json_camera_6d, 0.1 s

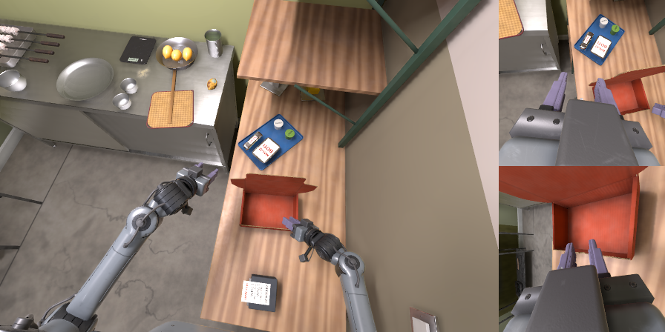R 163 229 877, -48 -20 86, 86 8 50, 26. L -147 15 742, 29 -34 89, 91 38 -15, 50. Base. Camera 1078, 0 -36 -93
{"right": {"position": [0.163, 0.229, 0.877], "rotation": [0.171, -0.976, -0.133, 0.861, 0.082, 0.501], "gripper": 0.026}, "left": {"position": [-0.147, 0.015, 0.742], "rotation": [0.290, -0.859, -0.422, 0.913, 0.380, -0.146], "gripper": 0.050}, "base": [0.000, 0.000, 0.000]}

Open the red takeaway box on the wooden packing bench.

{"right": {"position": [0.148, 0.235, 0.883], "rotation": [0.026, -0.983, -0.183, 0.851, -0.074, 0.520], "gripper": 0.026}, "left": {"position": [-0.147, 0.015, 0.742], "rotation": [0.290, -0.859, -0.422, 0.913, 0.381, -0.146], "gripper": 0.050}, "base": [0.000, 0.000, 0.000]}
